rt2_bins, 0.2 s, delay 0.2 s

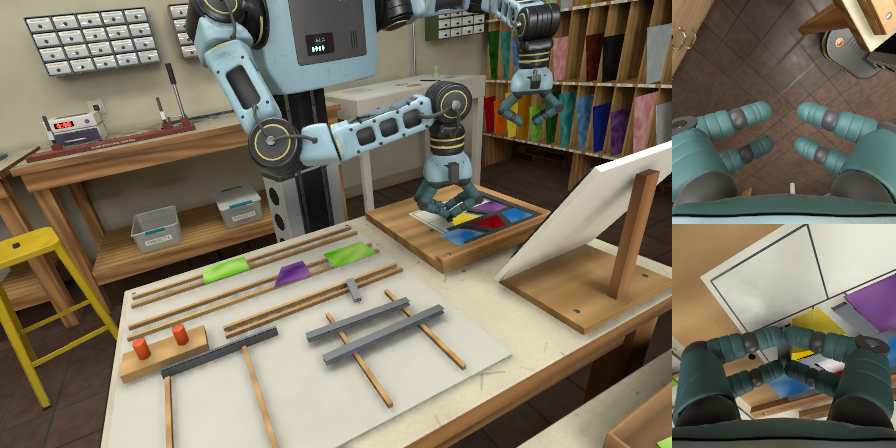R 415 1 879, 1 0 -100, 63 78 0, 0, tips 19 -8 109, 19 8 109, -19 8 108, -19 -8 108. L 397 332 979, 0 0 -100, -86 -51 0, 20, tips 19 18 109, 19 -18 109, -19 -18 109, -19 18 109. Base. Camera 818 -554 1211, -74 52 -43, 62 77 -13

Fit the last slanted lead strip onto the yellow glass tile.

0 128 128 125 128 128 128 255 128 128 128 128 128 128 128 128 128 128 128 128 128 128 128 128 128 128 210 128 128 128 128 128 128 128 128 128 128 128 128 128 128 128
